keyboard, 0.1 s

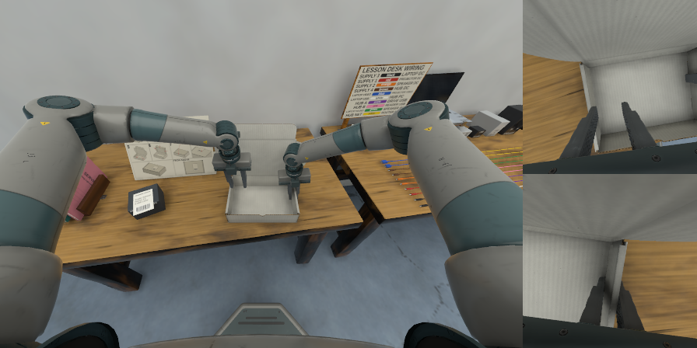R 152 678 485, 12 99 0, 99 -12 -1, 18. L -95 561 461, 4 99 10, 100 -4 -1, 44. Base. Head 0 47. Camera 696, 0 73 68, 100 0 0

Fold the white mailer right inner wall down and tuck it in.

R> x5 L> d20 r1 s10 i2 l1
